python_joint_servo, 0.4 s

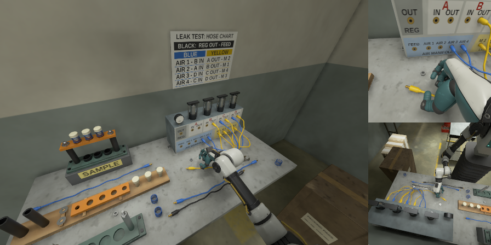R joints 4 30 109 36 -61 43, 504 -303 899, 20 51 -84, 93 -37 0, 18, tips 17 24 106, 17 70 108, 6 43 74, -10 40 66, -21 39 60. Torso joints 379. Base. Head -22 33. Camera 83 -38 1500, 77 -31 -56, -38 -93 0
arm.servo_j([0.063, 0.525, 1.905, 0.620, -1.066, 0.742])
arm.gripper.move(0.018)
arm.move_thumb(0.017, 0.024, 0.106)
arm.move_index(0.017, 0.070, 0.108)
arm.move_middle(0.006, 0.043, 0.074)
arm.move_ring(-0.010, 0.040, 0.066)
arm.move_little(-0.021, 0.039, 0.060)
torso.move(0.379)
base.move(0.000, 0.000, 0.000)
head.move(-0.385, 0.578)

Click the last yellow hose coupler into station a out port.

arm.servo_j([0.067, 0.497, 1.892, 0.600, -1.062, 0.729])
arm.move_thumb(0.016, 0.024, 0.106)
arm.move_index(0.016, 0.070, 0.107)
arm.move_ring(-0.010, 0.041, 0.067)
